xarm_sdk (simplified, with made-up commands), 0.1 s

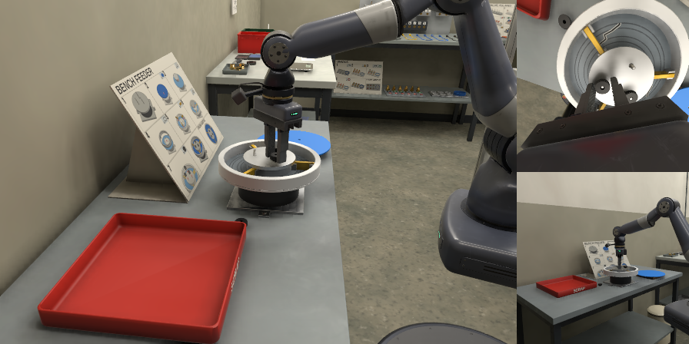R 539 197 118, -1 0 -100, 86 -50 -1, 31. Camera 216 1001 479, 37 -83 -42, -91 -42 1
arm.set_servo_cartesian([538.7, 196.7, 118.1, -179.6, 0.1, 59.8])
arm.set_gripper_position(237)

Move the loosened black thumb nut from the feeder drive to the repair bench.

arm.set_servo_cartesian([539.0, 196.2, 117.3, -179.7, 0.1, 29.6])
